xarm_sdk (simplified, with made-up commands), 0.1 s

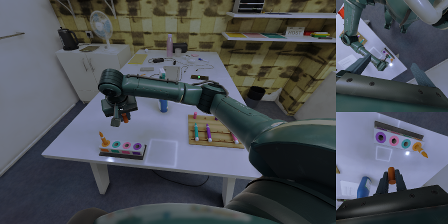R 533 -81 183, 34 -7 -94, 16 99 -1, 18. L 287 -30 613, 0 0 -100, 0 100 0, 110. Base. Head -30 41. Camera 103 -42 555, 66 -37 -65, -49 -87 0
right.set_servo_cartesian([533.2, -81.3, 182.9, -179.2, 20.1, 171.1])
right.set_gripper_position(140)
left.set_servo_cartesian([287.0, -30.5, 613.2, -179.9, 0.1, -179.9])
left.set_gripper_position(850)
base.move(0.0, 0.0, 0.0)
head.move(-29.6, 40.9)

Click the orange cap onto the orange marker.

right.set_servo_cartesian([543.7, -27.0, 188.6, -179.7, 20.3, 173.1])
right.set_gripper_position(3)
left.set_servo_cartesian([287.1, -30.6, 613.1, -179.9, 0.0, -179.9])
